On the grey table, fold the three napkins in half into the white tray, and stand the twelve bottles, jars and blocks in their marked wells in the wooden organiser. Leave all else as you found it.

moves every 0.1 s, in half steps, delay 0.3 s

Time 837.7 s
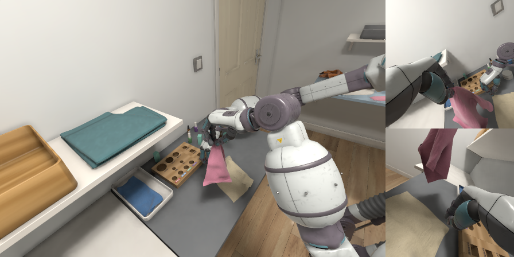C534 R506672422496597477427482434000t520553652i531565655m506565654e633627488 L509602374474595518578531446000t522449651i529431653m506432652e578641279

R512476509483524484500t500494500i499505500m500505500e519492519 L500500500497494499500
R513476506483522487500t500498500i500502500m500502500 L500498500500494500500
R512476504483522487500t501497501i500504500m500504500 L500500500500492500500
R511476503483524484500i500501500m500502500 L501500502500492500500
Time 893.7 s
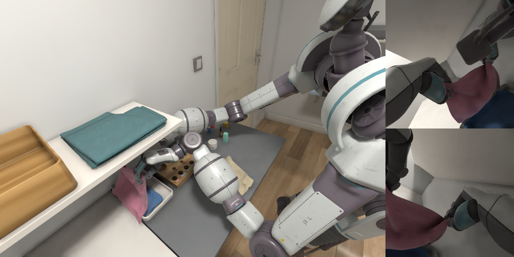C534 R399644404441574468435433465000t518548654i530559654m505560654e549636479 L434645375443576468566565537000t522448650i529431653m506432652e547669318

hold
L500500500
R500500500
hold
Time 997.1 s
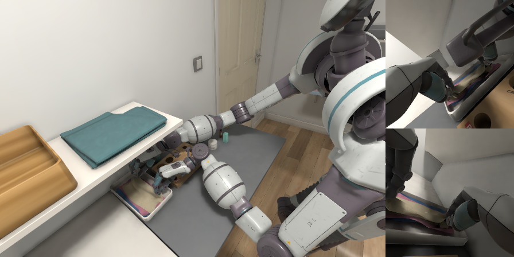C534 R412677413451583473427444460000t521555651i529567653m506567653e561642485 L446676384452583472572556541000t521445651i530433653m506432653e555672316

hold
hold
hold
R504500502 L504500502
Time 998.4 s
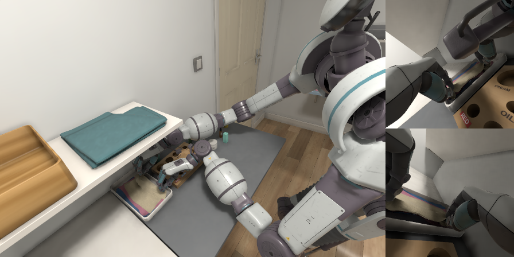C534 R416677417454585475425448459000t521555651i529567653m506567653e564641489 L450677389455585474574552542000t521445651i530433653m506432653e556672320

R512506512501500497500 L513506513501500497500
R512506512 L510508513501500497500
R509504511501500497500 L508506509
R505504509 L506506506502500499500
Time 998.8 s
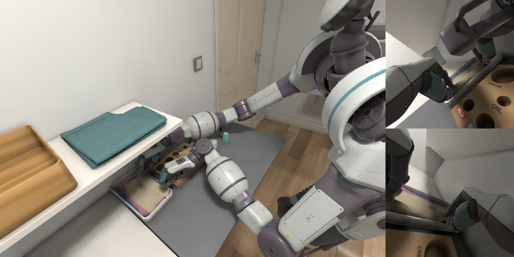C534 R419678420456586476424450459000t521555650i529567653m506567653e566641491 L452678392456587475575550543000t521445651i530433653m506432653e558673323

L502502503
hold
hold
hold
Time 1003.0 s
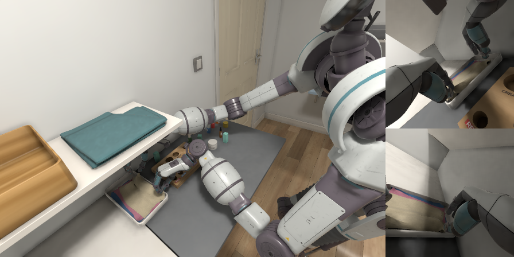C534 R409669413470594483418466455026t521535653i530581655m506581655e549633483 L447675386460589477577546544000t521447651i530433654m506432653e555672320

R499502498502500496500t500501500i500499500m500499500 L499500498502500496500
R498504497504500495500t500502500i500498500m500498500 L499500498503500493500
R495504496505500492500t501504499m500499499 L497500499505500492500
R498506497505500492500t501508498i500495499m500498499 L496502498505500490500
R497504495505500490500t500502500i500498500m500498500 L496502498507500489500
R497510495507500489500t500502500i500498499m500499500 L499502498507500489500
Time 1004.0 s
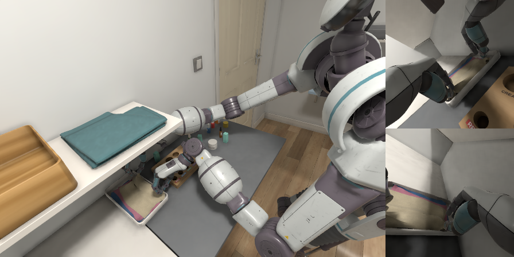C534 R409672412479597489415477453017t522540653i530577654m506578654e543629479 L446676385471594483582534547000t521447651i530433654m506432653e554672322

R499516494505500490500t500499500m500499500 L496502498507500489500
R498516497503500493500t500502500i500497500m500497500 L495502496507500489500
R498520497503500493500t500503500m500496500 L496502498507500489500
R498520497i500497500m500496500 L495504496505500490500
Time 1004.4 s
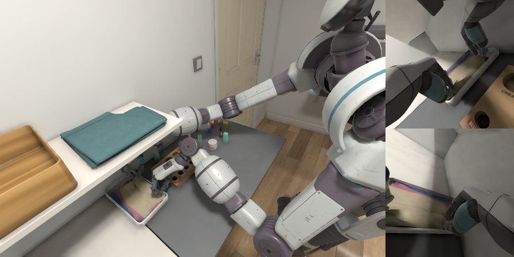C534 R408675411488599494413486452014t522541653i530575655m506576654e539627476 L446677385479597488585524548000t521447651i530433654m506432653e552671323

R495514496502500496500t500499500i500499500m499500500 L494506494504500491500
R494512494t500505498i500495498m500498499 L495508491
R491506489t501512496i500491497m500496498 L491510489501500497500
R492506486t501515496i500490497m501495498 L489512486502500499500
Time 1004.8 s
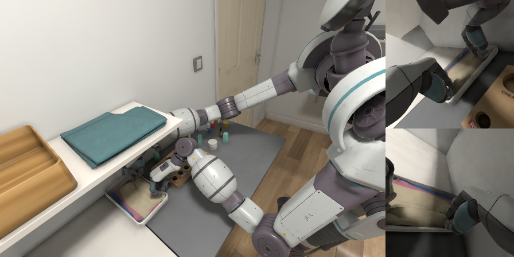C534 R408678410491600495413490452008t522543653i530572655m506572654e538627474 L445677385486599492586516548000t521447651i530433654m506432653e552671325

R489504486 L489512486502500499500
R489504486 L489508486
R487504487i499492497m500498500 L487506487
R489504486t501508498i499493498 L488506488
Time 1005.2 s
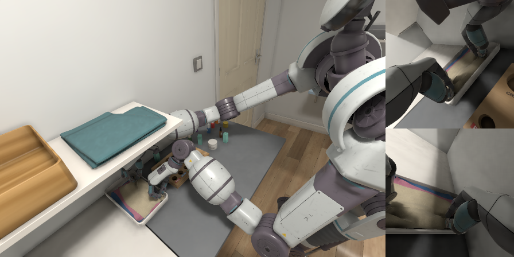C534 R406680408493600496413492452000t522548651i530567654m506568653e536626470 L443680382489599494586513549000t521447651i530433654m506432653e551671324

R490502487t500506498i500494498m500499500 L491506489
R491504489t500504499i500495499 L491504489
R492502491t500502499i500497499 L493502493
R493502493t500501500i500498499m500500501 L495502496
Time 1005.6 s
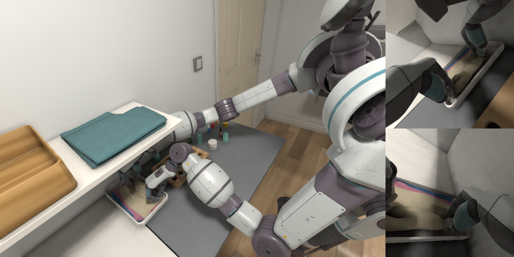C534 R404681405493600496413492452000t522549652i530568654m506568653e534625466 L441681379489599494586512549000t521447651i530433654m506432653e551670322

Rt500500501i500499500 Le494498494
Rt500499500m500501500 L499500498
Rt500499500
Rm499500500
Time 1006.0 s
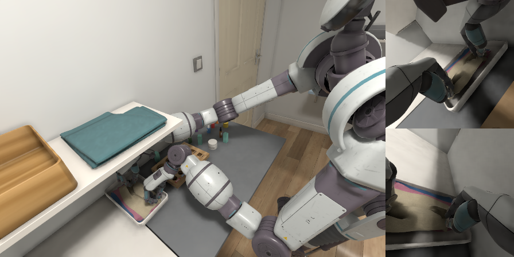C534 R402681403493600496413492452000t522548652i530567654m506568654e532625464 L440682378489599494586512549000t521447651i530433654m506432654e550670321

hold
hold
hold
Rt500502500i500499500m501499500
Rt501507498i500495498m501497499
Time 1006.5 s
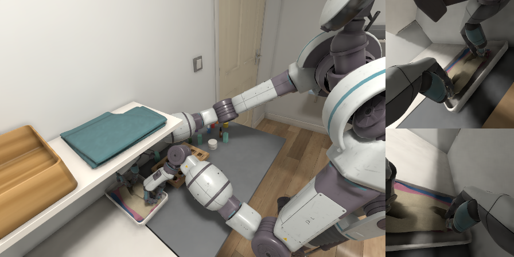C534 R402681403492600496413491452000t522547652i530566654m506567654e532625464 L440682378489599494586512549000t521447651i530433654m506432654e550670321

Rt501513496i499492497m501496498
Rt502515495i499491496m500496498
R499500498
R498496497t502514495
R498492497
R496490498
R496490498
R497490495
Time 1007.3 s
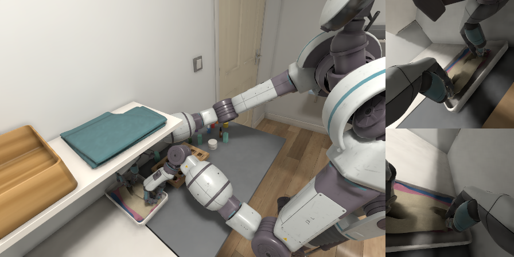C534 R402681403492600496413491452000t521548652i529567654m506567653e532625464 L440682378489599494586512549000t521447651i530433654m506432654e550670321

R498492497
hold
hold
hold
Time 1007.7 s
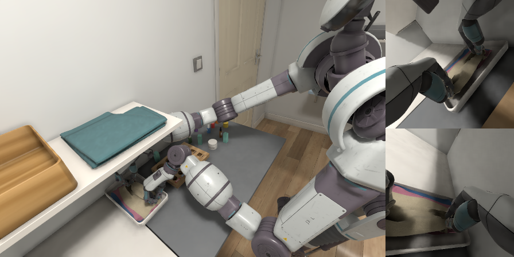C534 R401679402492600496413491452000t521548652i529567654m506567653e531624463 L440682378489599494586512549000t521447651i530433654m506432654e550670321

R498500497 L497500499
R494498494 L495500496
R492496491499500503500 L493500493
R489498490 L491500489
R490500487498500504500 L491500489e491494485
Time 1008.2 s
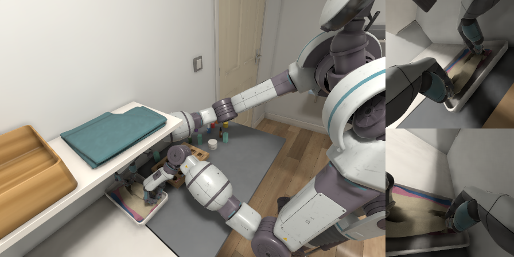C534 R401678401492600496413491452000t521548652i529567654m506567653e531624463 L439682378489599494586512549000t521447651i530433654m506432654e550670321

R487498487 L491500489498500501500e485492476
R488500488498500504500 L490500487e488494481
R490502487 L491500489e494496490
R491504489499502503500 L491498489501498502500e496498490
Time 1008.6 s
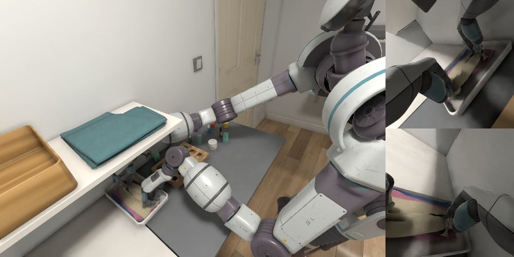C534 R399678399490599495413489452000t521548652i529567654m506567653e530623461 L438682375489599494586513549000t521447651i530433654m506432654e549669319

R488502488498502504500 L491498489499498503500e497498492
R490506487498500504500 L490500487
R491506489 L491500489
R493508493499500503500 L493502493
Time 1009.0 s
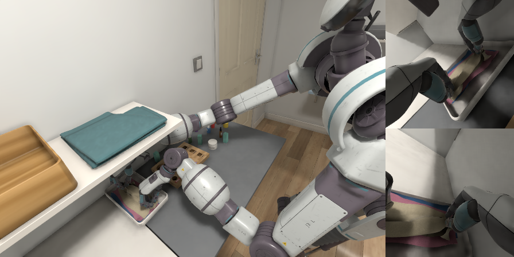C534 R396678396488599494413487453000t521548652i529567654m506567653e529623458 L435682373488599493586514549000t521447651i530434654m506432654e547668316

R495504496 L497502495499500503500
R498502497 L498498497
hold
hold
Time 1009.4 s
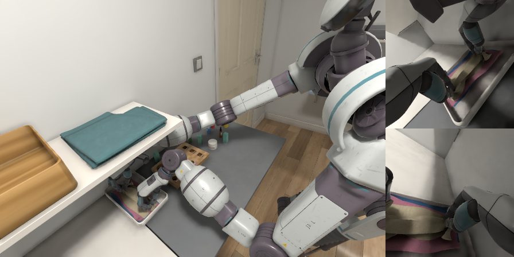C534 R395680395486599493413485453000t521548652i529567654m506567653e528623456 L434682371487599493586515549000t521447651i530433654m506432654e546668315

hold
R500496500499500503500 L500498500
R501490502498500504500 L500494500497500502500
R503482501495500508500 L500488500496502505500
R504478502495500510500 L500484500495502508500
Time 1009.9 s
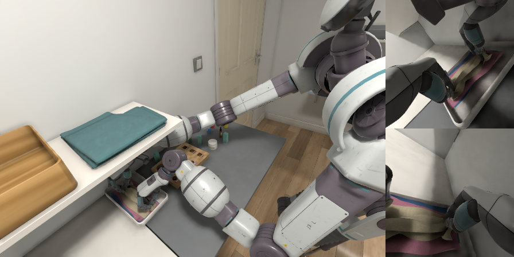C534 R394679394486599493413484453000t521548652i529567654m506567653e529624456 L434681371487599492586515549000t521447651i530433654m506432654e547668315

R504478502493500511500 L500484500495500508500
R503476501493500511500 L500484500495500508500
R503476501495500510500e512506523 L500484500495500508500
R504478502495500510500 L500484500495500508500
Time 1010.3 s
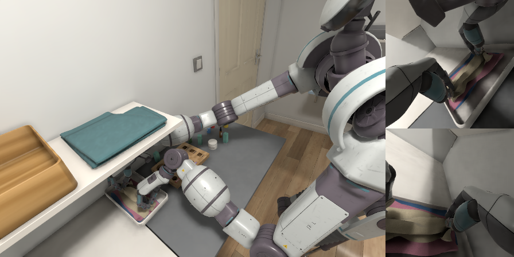C534 R395675395479597489415477454000t521548652i529567654m506567653e532626459 L434678371482598489585521548000t521447651i530433654m506432654e546668314

R503476501492498510500 L500484500495500508500
R504478502492498510500 L500484500495500508500
R503476501495500510500 L500484500495500508500
R503478501495500510500 L500484500495500508500
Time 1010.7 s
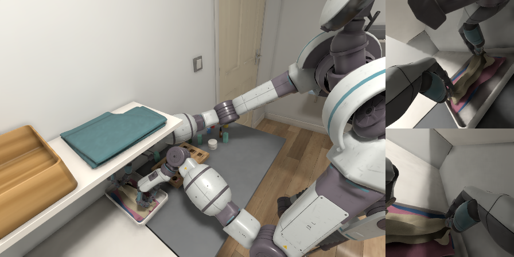C534 R395670395472595485417468455000t521548652i529567654m506567653e534628464 L433675370477596486584527547000t521447651i530433654m506432654e546668313

R502482499495500508500 L500488500497500507500
R501490502496500505500 L500492500
hold
hold
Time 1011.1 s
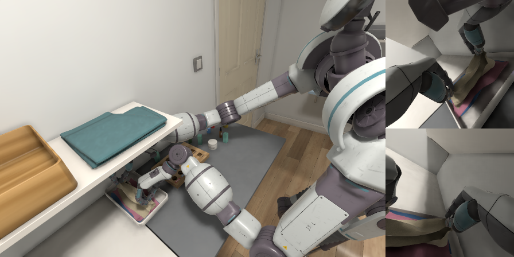C534 R395665395465592481419461456000t521548652i529567654m506567653e537630466 L433671370471594483582533546000t521447651i530433654m506432654e546668312

hold
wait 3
R500494500498500504500 L500494500498500504500
R500488500497500507500 L500490500497500507500
R501482502495500510500 L500484500496500509500e495496489
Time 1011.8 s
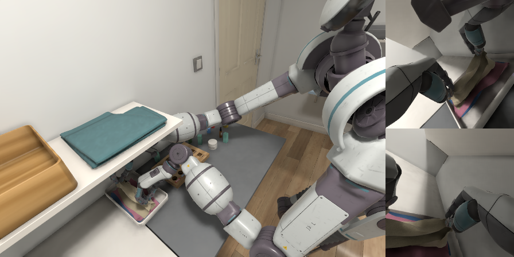C534 R395664395465591480420459456000t521548652i529567654m506567653e537630467 L433671370471594483582533546000t521447651i530433654m506432654e546668312

R502476499494500513500 L502480499495500510500
R502474499493500516500 L501476497493500511500
R501472497492500517500 L500474500493500511500
R502470499491500515500 L499472498493500511500
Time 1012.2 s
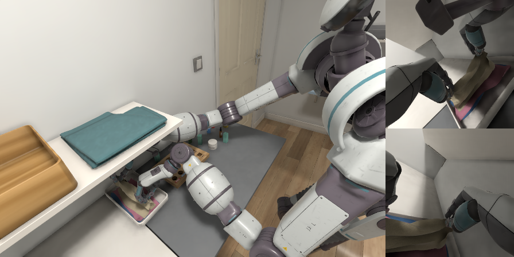C534 R395661395458588477423452458000t521549652i529567654m506567653e540632468 L433668370465592480580540545000t521447651i530433654m506432654e545667310

R502468499491500515500 L499470498494500513500
R501472497492500517500 L499472498494500513500
R501472497492500517500 L499470498493500511500
R499470498492500517500 L498468497493500511500e488492488
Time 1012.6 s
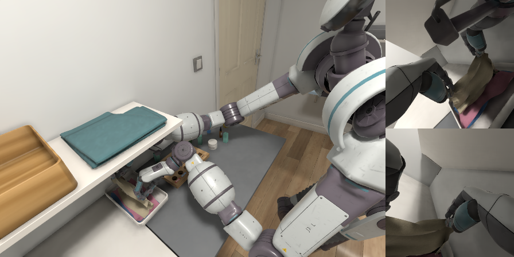C534 R395655394450582472428443461000t521549652i529567654m506567653e542634469 L433662370459588476577548543000t521447651i530433654m506432654e545667310

R499468498491500515500 L498468497492500514500
R500468496491500515500 L498468497492500514500
R500468496492500517500 L498466497492500514500
R500468496492500517500 L495462496492500514500
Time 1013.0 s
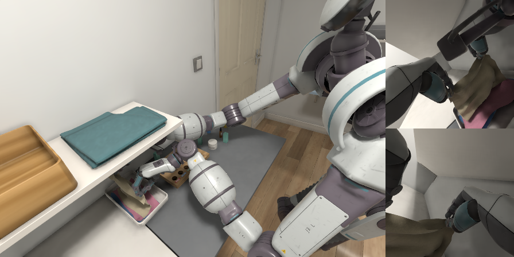C534 R395647393440573467436431465000t521549652i529567654m506567653e545637470 L432655369450582471571558540000t521447651i530433654m506432654e543665307

R500470496491500515500 L495460496492500514500
R498468497489500516500 L495458496492500514500e483488487
R498466497490500518500 L496458493491500515500
R498466497492500517500 L496460493491500515500
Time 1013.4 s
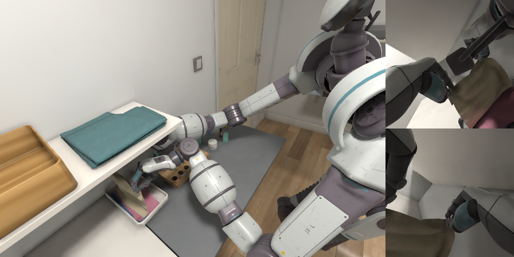C534 R394640392432563463445422470000t521549652i529567654m506567653e546638471 L431646368442574467565567537000t521447651i530433654m506432654e541664305

R499468494492500514500 L497462495492500514500
R497468495491500515500 L494464494492500514500
R498470497492500517500 L494466494492500514500
R498476497492500514500 L497472495492500514500e487490487
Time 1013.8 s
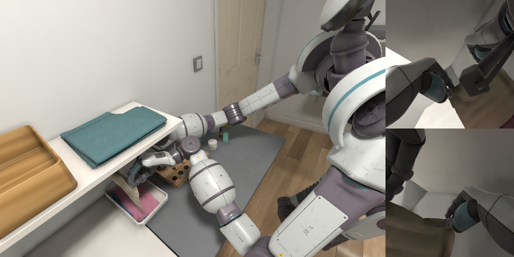C534 R394632391425552459454415475000t521549652i529567654m506567653e546636473 L430637366434565463557576532000t521447651i530433654m506432654e538662303

R500480496492500514500 L498476497493500511500e489490486
R500484496493500511500 L498484497495500508500
R499488498495500508500 L498486497497500507500
hold
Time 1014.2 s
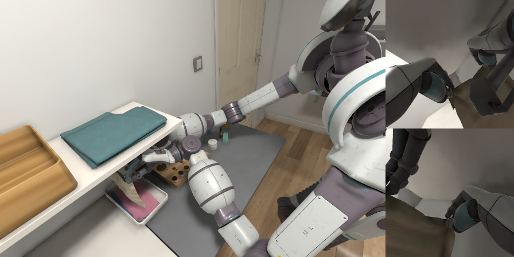C534 R393626390420541456464409480000t521549652i529567654m506567653e545635474 L429631365428557459549582528000t521447651i530433654m506432654e536660300

hold
hold
hold
hold
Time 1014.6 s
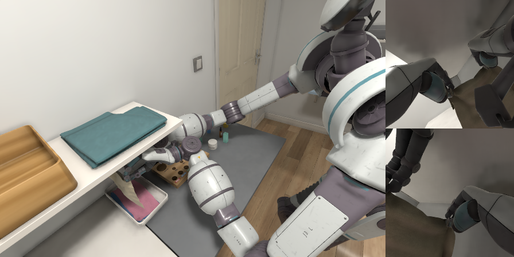C534 R393625390419537456467407482000t521549652i529567654m506567653e544634474 L428629365427554458547584527000t521447651i530433654m506432654e536660299

hold
hold
hold
hold
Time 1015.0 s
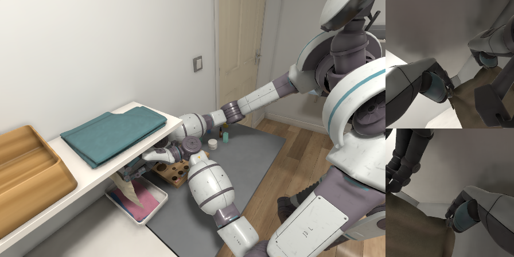C534 R393625390419537456467407482000t521549652i529567654m506567653e544634474 L428629365427554458547584527000t521447651i530433654m506432654e536660299

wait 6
B499500500
B492500500
B480500500
B466500500
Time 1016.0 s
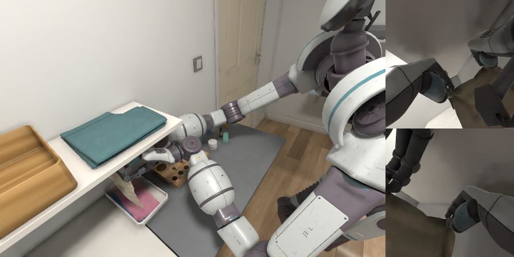C534 R393625390419537456467407482000t521549652i529567654m506567653e544634474 L428629365427554458547584527000t521447651i530433654m506432654e536660299

B455500500
B445500500
B439500500
R502500499 B435500500
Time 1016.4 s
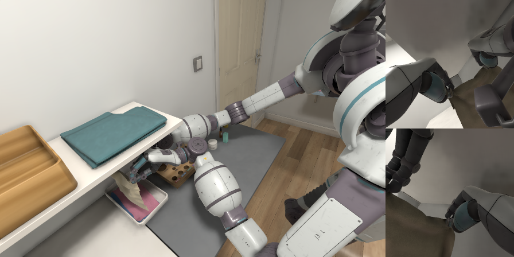C534 R404625387419537455467407482000t521549652i529567654m506567653e556634470 L440629362427554458547584527000t521447651i530433654m506432654e548660296

B434500500
B435500500
B440500500
B447500500
